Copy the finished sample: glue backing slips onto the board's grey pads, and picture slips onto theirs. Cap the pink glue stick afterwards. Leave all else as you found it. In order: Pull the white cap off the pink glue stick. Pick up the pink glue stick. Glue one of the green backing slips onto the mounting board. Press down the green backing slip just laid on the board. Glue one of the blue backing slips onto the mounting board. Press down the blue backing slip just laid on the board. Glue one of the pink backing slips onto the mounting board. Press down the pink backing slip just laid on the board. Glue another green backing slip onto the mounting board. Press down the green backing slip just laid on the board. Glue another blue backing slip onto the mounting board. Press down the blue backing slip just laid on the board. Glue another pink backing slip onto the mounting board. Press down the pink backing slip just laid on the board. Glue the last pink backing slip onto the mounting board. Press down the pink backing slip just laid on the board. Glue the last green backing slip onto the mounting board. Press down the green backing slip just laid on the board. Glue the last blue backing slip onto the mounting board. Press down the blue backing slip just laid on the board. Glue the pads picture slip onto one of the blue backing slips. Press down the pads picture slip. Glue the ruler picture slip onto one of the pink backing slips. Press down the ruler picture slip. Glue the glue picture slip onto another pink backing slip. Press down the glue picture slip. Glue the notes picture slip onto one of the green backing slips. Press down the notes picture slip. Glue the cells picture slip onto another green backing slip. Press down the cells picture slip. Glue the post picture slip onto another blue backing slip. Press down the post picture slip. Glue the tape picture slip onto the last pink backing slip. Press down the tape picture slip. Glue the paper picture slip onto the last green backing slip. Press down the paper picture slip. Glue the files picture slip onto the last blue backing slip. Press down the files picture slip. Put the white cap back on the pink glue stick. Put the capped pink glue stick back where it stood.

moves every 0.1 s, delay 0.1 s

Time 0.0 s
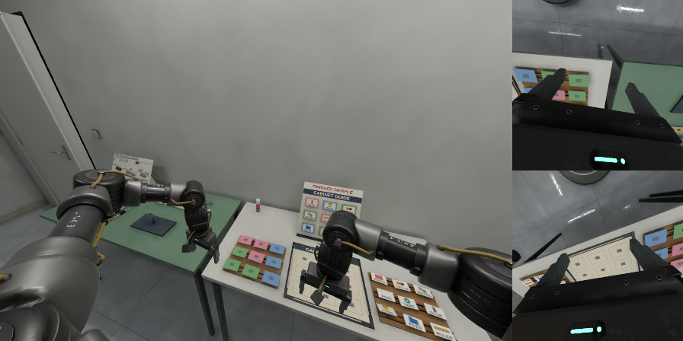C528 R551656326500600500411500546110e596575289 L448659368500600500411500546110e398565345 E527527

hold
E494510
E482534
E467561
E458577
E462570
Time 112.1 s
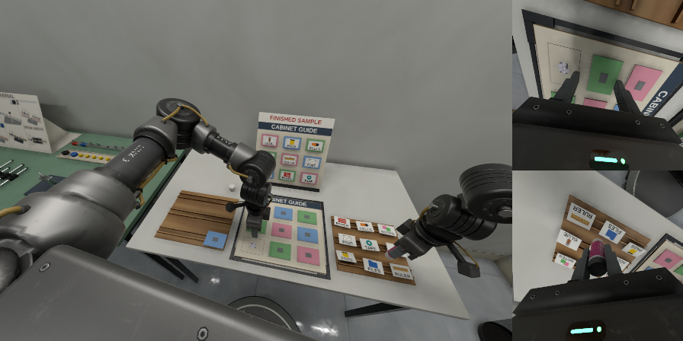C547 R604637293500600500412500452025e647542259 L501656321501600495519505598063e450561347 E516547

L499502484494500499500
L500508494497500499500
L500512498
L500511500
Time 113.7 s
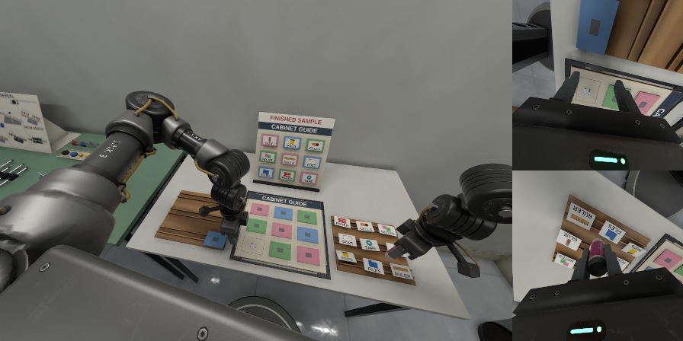C547 R604637293500600500412500452025e647542259 L480650313502600493520506598063e435557348 E516547

L454504494504501502500
L468510496503501501500
L480514497
L492511499
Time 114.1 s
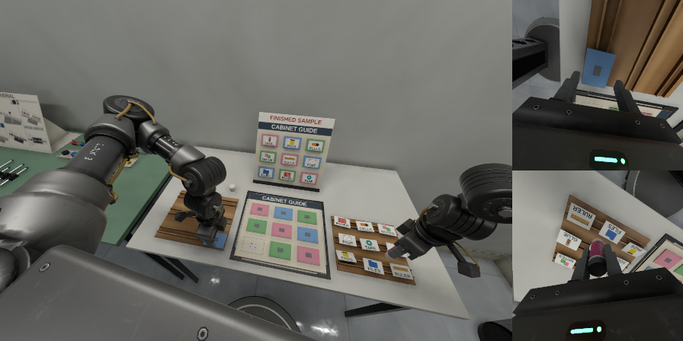C547 R604637293500600500412500452025e647542259 L465652312500600498521502598063e421559347 E516547

hold
hold
hold
hold
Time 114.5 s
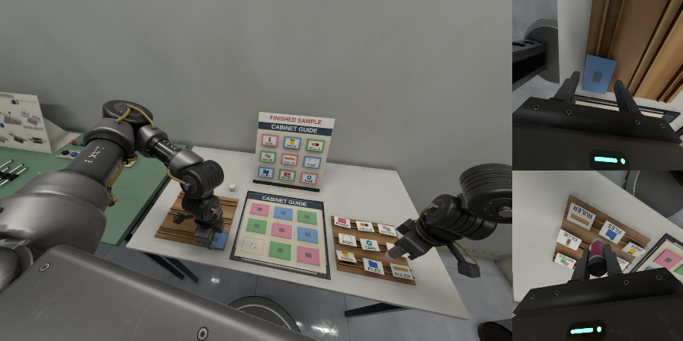C547 R604637293500600500412500452025e647542259 L463654312500600498521502598063e419562346 E516547

hold
L500508500501500500500
L501513499502500499500
L501512498
L500505499
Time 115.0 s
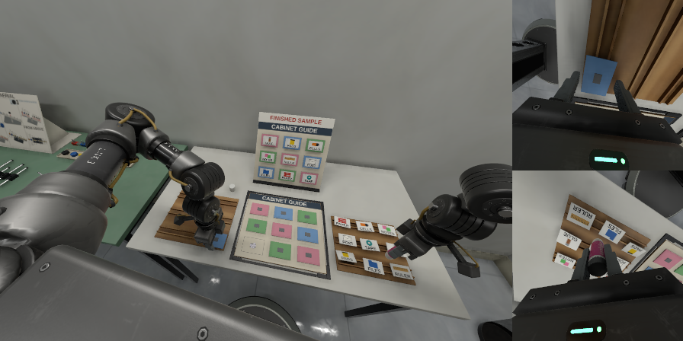C547 R604637293500600500412500452025e647542259 L464657312500600499521501598063e420564346 E516547

hold
hold
hold
L500500500500500500484
hold
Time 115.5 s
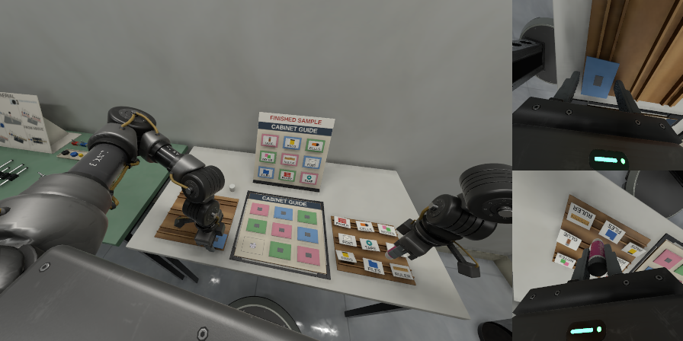C547 R604637293500600500412500452025e647542259 L464658311500600500521500598063e420566346 E516547

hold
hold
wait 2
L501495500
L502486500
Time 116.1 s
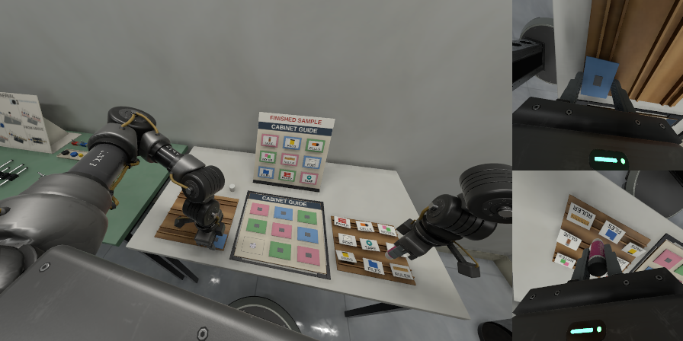C547 R604637293500600500412500452025e647542259 L464658311500600500521500598051e420566346 E516547

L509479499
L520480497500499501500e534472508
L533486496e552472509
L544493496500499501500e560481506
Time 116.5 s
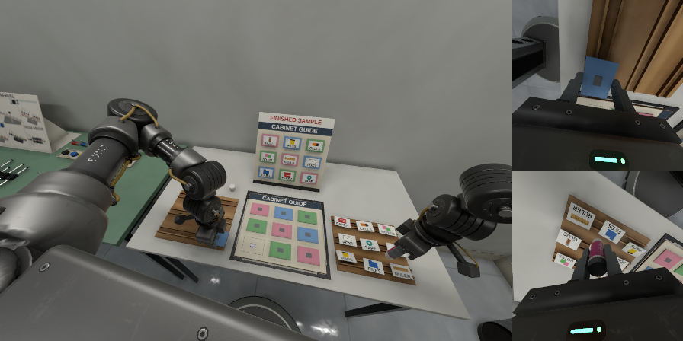C547 R604637293500600500412500452025e647542259 L467653311500600500521500598052e425560347 E516547

L551499494499499500500e559494500
L554499494
L550503494500499499500
L542509494
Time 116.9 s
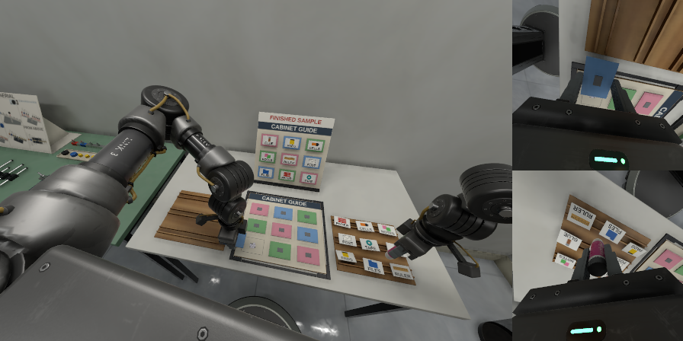C547 R604637293500600500412500452025e647542259 L484650309499600500520501598051e447554348 E516547

L530515496500499500500
L517519498
L507516500
hold
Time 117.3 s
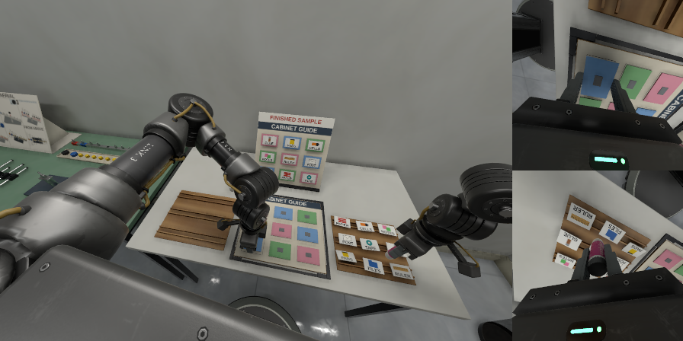C547 R604637293500600500412500452025e647542259 L497655307499600500518501598051e459559346 E516547

hold
hold
L500500499
hold
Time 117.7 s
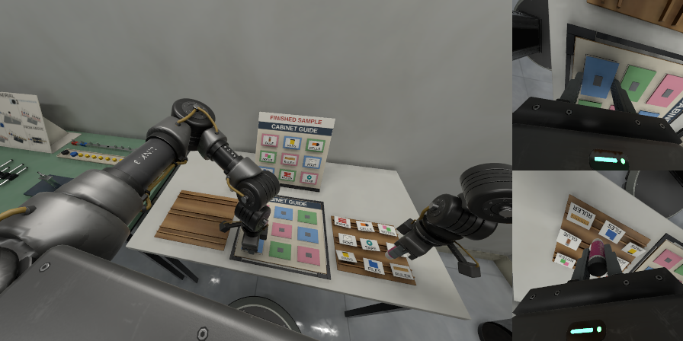C547 R604637293500600500412500452025e647542259 L498657307500600500518500598051e460561346 E516547

hold
L500505499
L500509499
L500508499
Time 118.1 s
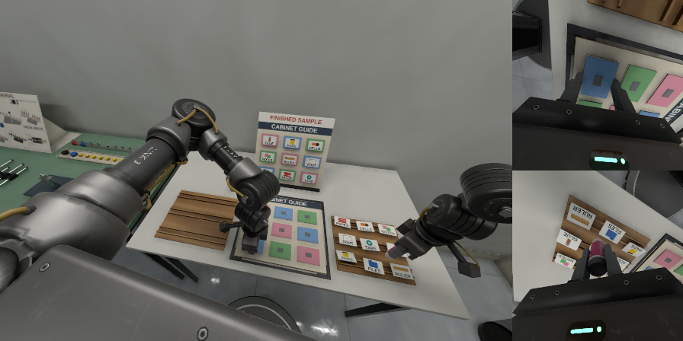C547 R604637293500600500412500452025e647542259 L498658307500600500518500598051e460562346 E516547

L500504500501500500512
hold
hold
hold
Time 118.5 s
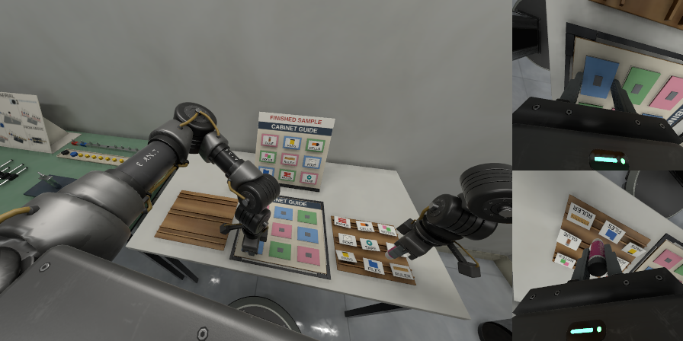C547 R604637293500600500412500452025e647542259 L498660307499600500518500598053e460563345 E516547

L500499499
L500493498499501500500
L499487494497501499500
L499486483493500498500
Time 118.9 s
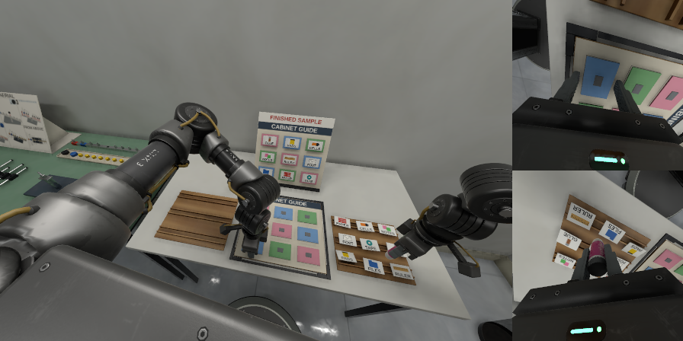C547 R604637293500600500412500452025e647542259 L498659306499600500519500598063e460563345 E516547

L498491473490500497500e490499502
L498497475491500497500
L498502484494500498500
L499509493
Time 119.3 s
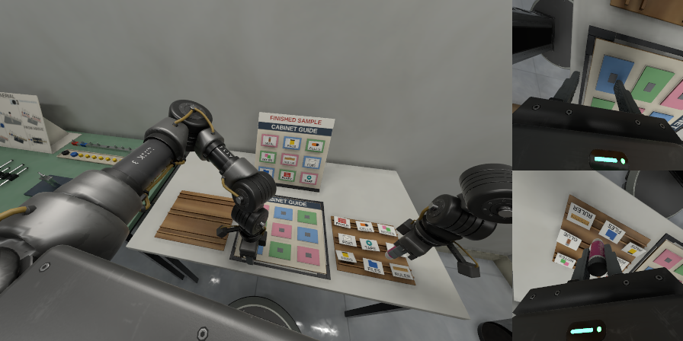C547 R604637293500600500412500452025e647542259 L497656299503599490519509598063e457562346 E516547

L500512498
L500510500
L500508500
hold
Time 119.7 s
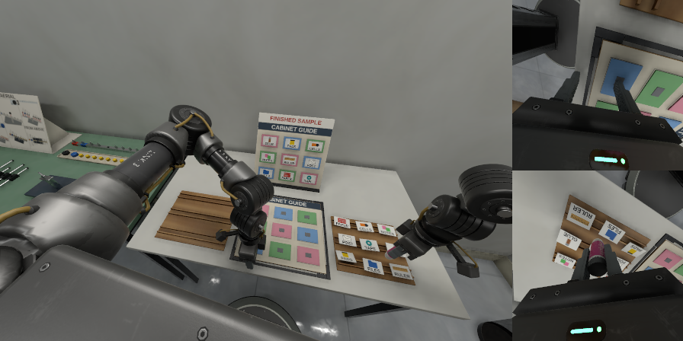C547 R604638293500600500412500452025e647542260 L497658298503599489519510598063e457565346 E516547

hold
R489500505 L500495500
R477500509 L499484501
R461500514 L493473507498499500500
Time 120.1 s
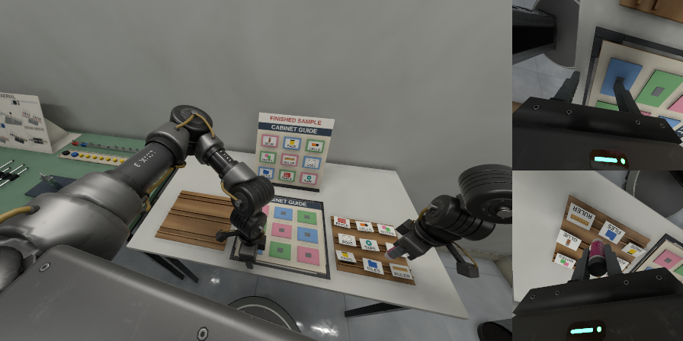C547 R603638293500600500412500452025e647542261 L497658298503599490519510598063e457565346 E516547

R451500517 L484470515
R444499519e460497551 L472478525501498501500
R441500520e455497551 L462488533502497501500
R442500520e453498547 L456496539502495502500
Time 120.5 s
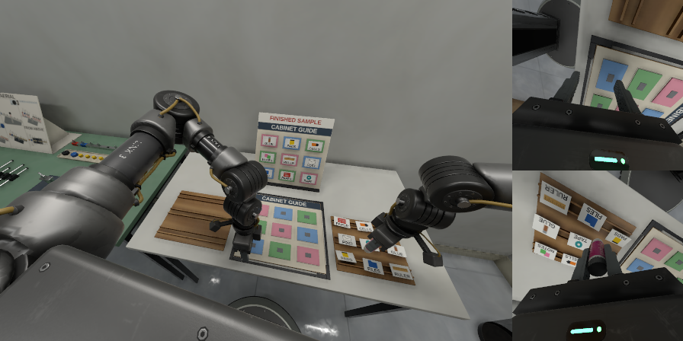C547 R587638299500600500412500452025e636542276 L492648302503599489518511598063e449556348 E516547

R442501520e451501543 L455497541502495501500
R443500519 L455497541503495502500
R442500519 L454497541503496501500
R443500519 L454497541503496502500e445490487
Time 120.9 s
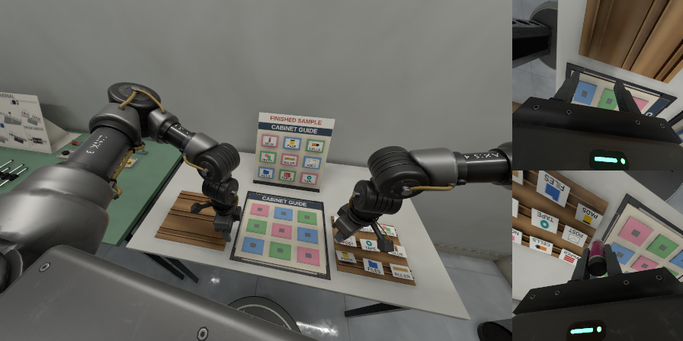C547 R566638306500600500412500452025e618542293 L476647317502600492512508599063e426552347 E516547

R442501520 L454497541503496502500e446491485
R443501520 L456497540503496502500e453492484
R444500520 L459497537503496501500e458494483
R448504517 L467499529503496501500e471494487
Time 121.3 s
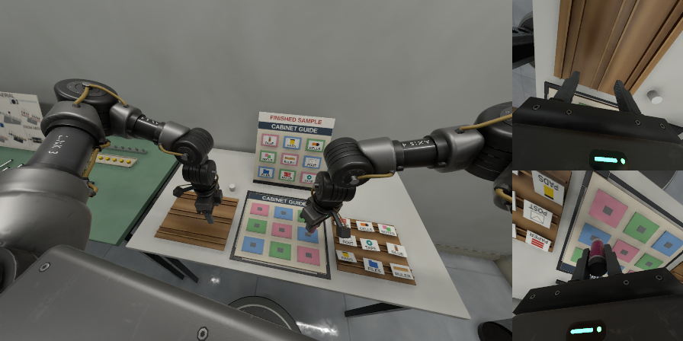C547 R544638314500600500412500452025e598543304 L459645333500600495506505600063e405548342 E516547

R454508515 L477498521e479497490
R468515511 L488499512e489498495
R484519506
R495513503 L500499501
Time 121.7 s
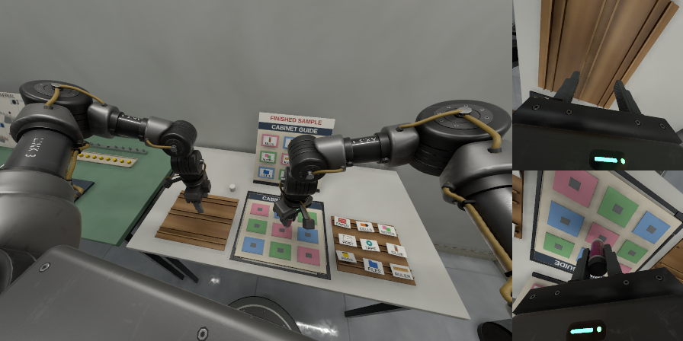C547 R527641320500600499412500452025e581546310 L449645342500600498503502600063e396547338 E516547

hold
hold
hold
R500500500
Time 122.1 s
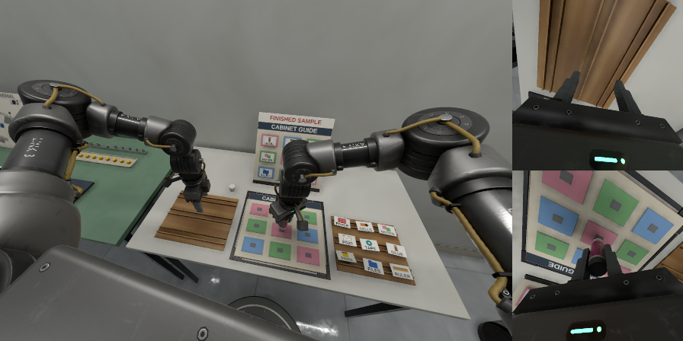C547 R525644321500600500412500452025e578549310 L449645342500600498503502600063e396547338 E516547

hold
hold
hold
R499505499
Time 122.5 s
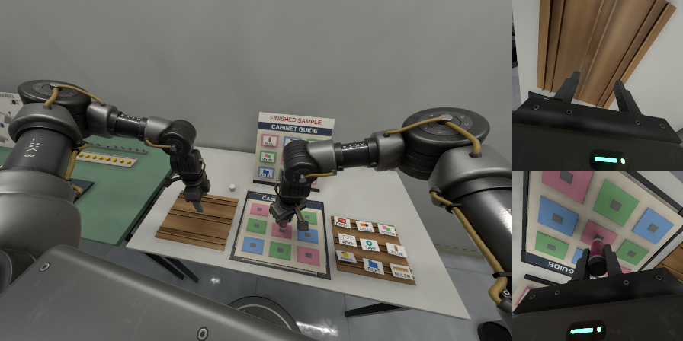C547 R525644321500600500412500452025e579549310 L449645342500600498503502600063e396547338 E516547

R499510498
R499514498
R500513499
R500508499
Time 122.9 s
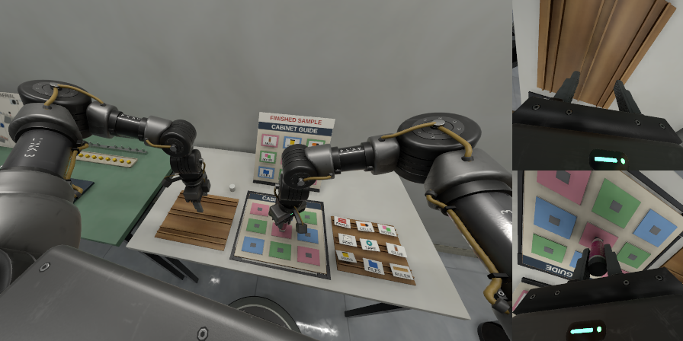C547 R525648320500600500412500452025e578551310 L449645342500600498503502600063e396547338 E516547

R500502500
R501493503
R502487509
R504487523
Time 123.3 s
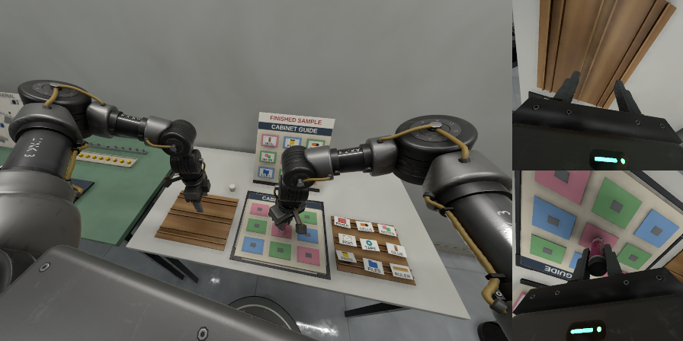C547 R525648321500600500412500452025e578553310 L449645342500600498503502600063e396547338 E516547

R506493534e495492500
R507499540e493495501
R507503538501500500500
R505508527
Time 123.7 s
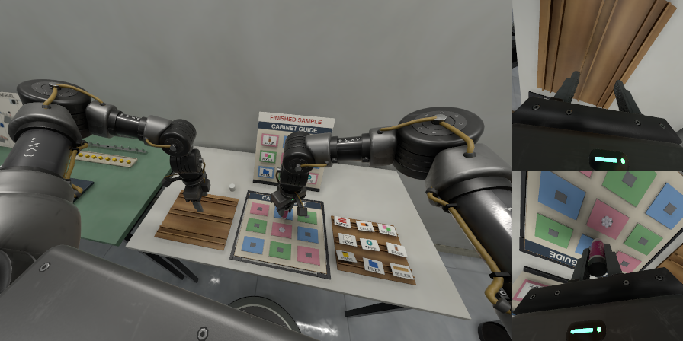C547 R527646333500600499412500452025e577549310 L449645342500600498503502600063e396547338 E516547

R503513514
R501511504
R500504501
R494493501
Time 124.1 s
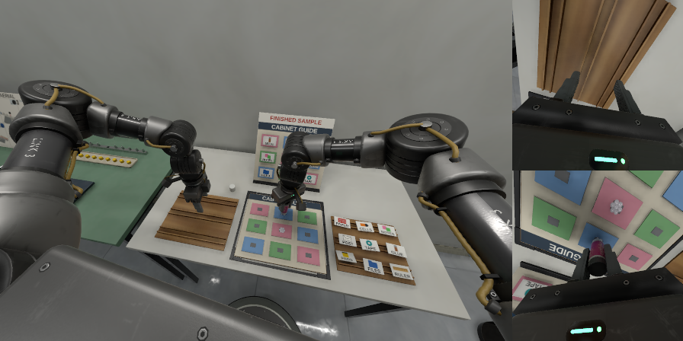C547 R528649338500600500412500452025e575552311 L449645342500600498503502600063e396547338 E516547

R486486502
R471486505
R457493507
R449499508
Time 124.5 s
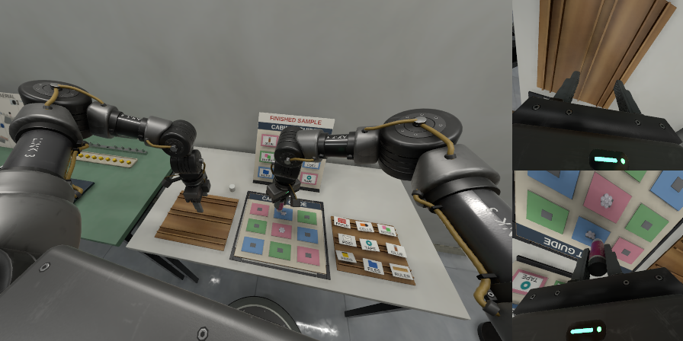C547 R521646340500600500412500452025e571550311 L449645342500600498503502600063e396547338 E516547

R451502509e448505499
R465508506e461507498
R481514504e476511498
R494512501e490509500
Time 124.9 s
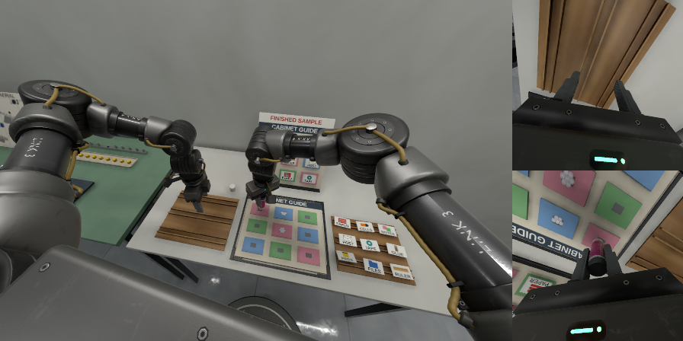C547 R506647343500600500412500452025e553552311 L449645342500600498503502600063e396547338 E516547

R499505500
R500493496
R499487490
R496486478
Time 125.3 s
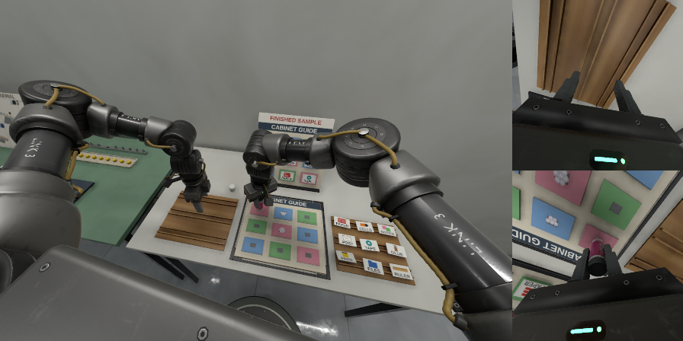C547 R504648342500600500412500452025e550554310 L449645342500600498503502600063e396547338 E516547

R494493465
R493499459
R494503462
R495509474
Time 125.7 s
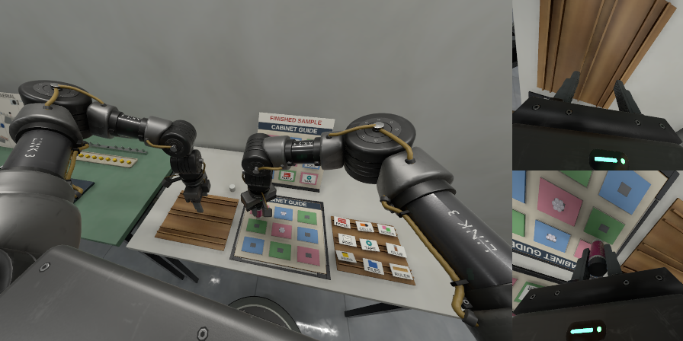C547 R502646330500600501412500452025e554552311 L449645342500600498503502600063e396547338 E516547

R497513486e498507500
R499511496
R500503499
R501491500
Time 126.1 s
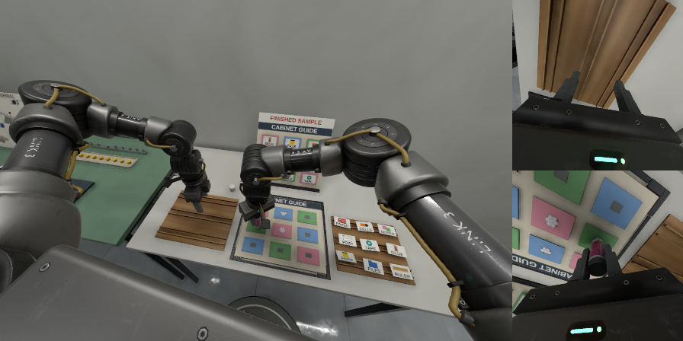C547 R501650325500600500412500452025e554555311 L449645342500600498503502600063e396547338 E516547

R500480500
R500470500
R500469499
R500478500
